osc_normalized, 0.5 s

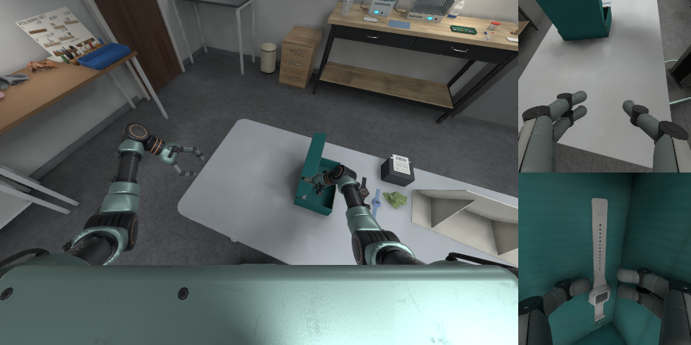R 567 -259 19, 33 36 -87, 25 86 45, 31, tips 0 -26 130, 12 22 130, -12 23 130. L 538 260 223, -1 -69 -73, -94 26 -23, 49, tips 0 34 146, 12 -33 147, -12 -32 147. Base. Head 0 57. Camera 122 1 820, 54 0 -84, 0 -100 0

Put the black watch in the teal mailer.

[-0.139, -0.195, 0.390, -0.035, -0.013, -0.002, 0.41, 0.000, -0.001, -0.010, 0.000, -0.017, 0.002, 0.000, -0.036, -0.005, -0.001, 0.000, 0.001, 0.000, 0.000, 0.000, 0.21, 0.000, 0.000, 0.000, 0.000, 0.000, 0.000, 0.000, 0.000, 0.000, 0.000, 0.000, 0.000, 0.000, 0.000]
